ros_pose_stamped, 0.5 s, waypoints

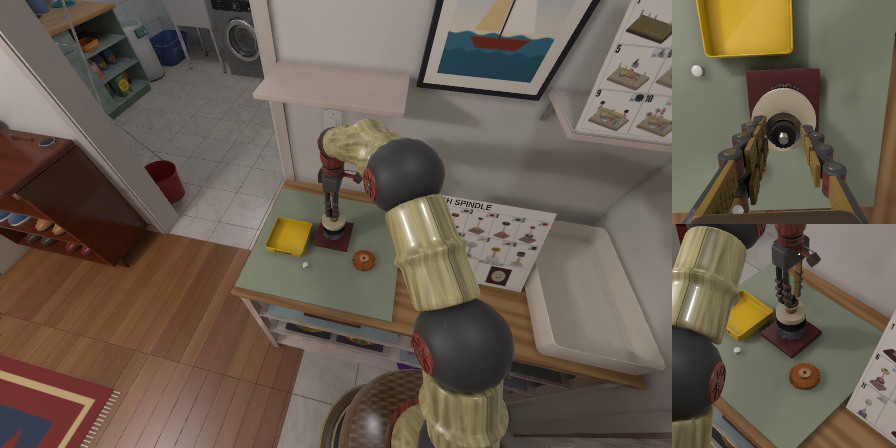R 697 229 1012, -1 0 -100, 98 -19 0, 37. Camera 55 198 1768, 60 2 -80, 4 -100 0
pose: {position: {x: 0.6967, y: 0.2292, z: 1.0124}, orientation: {x: -0.770, y: -0.637, z: 0.003, w: 0.000}}
gripper: {position: 0.0368}

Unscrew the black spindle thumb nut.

pose: {position: {x: 0.6962, y: 0.2292, z: 1.0117}, orientation: {x: -0.986, y: -0.167, z: 0.001, w: -0.003}}
